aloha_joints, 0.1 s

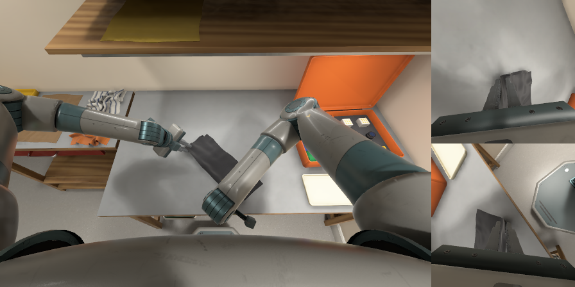R joints 65 5 -127 129 47 -107 93, 309 -94 828, 30 -33 -89, -62 64 -45, 16. L joints 75 41 -119 114 36 -42 -37, 542 134 827, 31 -33 -89, 62 -64 45, 16. Torso joints 827. Base. Head 0 58. Camera 124 2 1537, 53 0 -85, 0 -100 0
[1.304, 0.716, -2.074, 1.984, 0.624, -0.728, -0.637, 0.12, 1.129, 0.084, -2.214, 2.251, 0.827, -1.864, 1.623, 0.12, 0.827, 0.000, 0.000, 0.000, 0.000, 1.014]

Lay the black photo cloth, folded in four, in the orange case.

[1.311, 0.722, -2.073, 1.997, 0.628, -0.734, -0.637, 0.12, 1.129, 0.079, -2.208, 2.259, 0.836, -1.874, 1.629, 0.12, 0.827, 0.000, 0.000, 0.000, -0.003, 1.013]
